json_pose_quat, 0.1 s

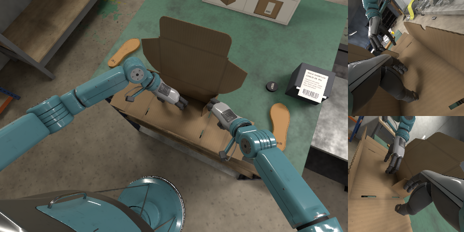R 550 -144 57, 18 20 -96, 58 77 27, 50, tips 15 14 124, 21 78 125, 4 79 125. L 541 32 17, 9 0 -100, -8 100 -1, 69, tips 14 -5 125, 21 -88 125, 4 -89 125. Base. Camera 309 -160 707, 26 22 -94, 45 -89 -8
{"right": {"position": [0.550, -0.144, 0.057], "rotation": [0.056, 0.313, 0.940, 0.123], "gripper": 0.050, "thumb": [0.015, 0.014, 0.124], "index": [0.021, 0.078, 0.125], "middle": [0.004, 0.079, 0.125]}, "left": {"position": [0.541, 0.032, 0.017], "rotation": [0.046, -0.041, 0.998, -0.004], "gripper": 0.069, "thumb": [0.014, -0.005, 0.125], "index": [0.021, -0.088, 0.125], "middle": [0.004, -0.089, 0.125]}, "base": [0.000, 0.000, 0.000]}

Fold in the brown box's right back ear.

{"right": {"position": [0.562, -0.121, 0.051], "rotation": [0.090, 0.245, 0.960, 0.102], "index": [0.021, 0.079, 0.125]}, "left": {"position": [0.540, 0.035, 0.007], "rotation": [0.043, -0.041, 0.998, -0.009], "thumb": [0.015, -0.005, 0.125], "index": [0.021, -0.088, 0.126]}}
